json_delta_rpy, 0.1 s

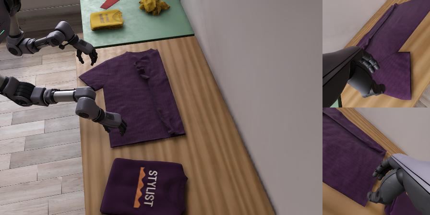R 674 -113 98, 0 0 -100, 87 49 0, 40, tips 15 19 124, 23 74 126, 5 75 125, -13 75 122, -34 75 109. L 353 290 97, 0 0 -100, -99 -12 0, 40, tips 15 -19 124, 23 -75 125, 5 -74 125, -13 -74 121, -34 -75 109. Base. Camera 1162 -993 1370, -19 63 -75, 96 28 0

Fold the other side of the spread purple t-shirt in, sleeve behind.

{"right": {"position": {"x": 0.1, "y": -0.4, "z": -1.5}, "grip": 0.41, "thumb": {"thumb_x": 0.1, "thumb_y": 1.5, "thumb_z": 0.0}, "index": {"index_x": -0.3, "index_y": -2.5, "index_z": 0.8}, "middle": {"middle_x": 0.0, "middle_y": -0.9, "middle_z": 0.5}, "ring": {"ring_x": 0.4, "ring_y": -1.0, "ring_z": 0.2}, "little": {"little_x": 0.2, "little_y": -1.2, "little_z": -0.2}}, "left": {"position": {"x": -0.4, "y": -0.5, "z": -1.5}, "grip": 0.41, "thumb": {"thumb_x": -0.1, "thumb_y": -2.2, "thumb_z": -0.1}, "index": {"index_x": 0.1, "index_y": 1.5, "index_z": 0.0}, "middle": {"middle_x": 0.0, "middle_y": 1.8, "middle_z": 0.2}, "ring": {"ring_x": 0.2, "ring_y": 1.5, "ring_z": 0.0}}}
